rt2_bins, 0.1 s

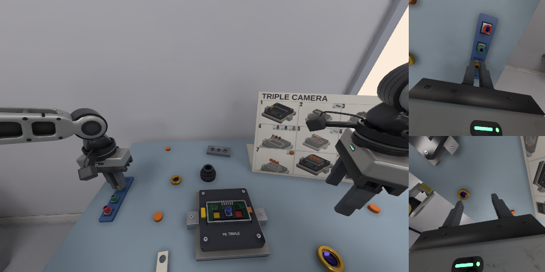R 275 -304 142, 0 0 -100, 83 -55 0, 64. L 444 220 39, 0 0 -100, 7 100 0, 12. Base. Camera 130 -10 385, 85 -10 -52, -12 -99 0

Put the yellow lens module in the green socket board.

0 128 128 128 128 128 128 106 125 121 141 128 128 117 255 128 128 128
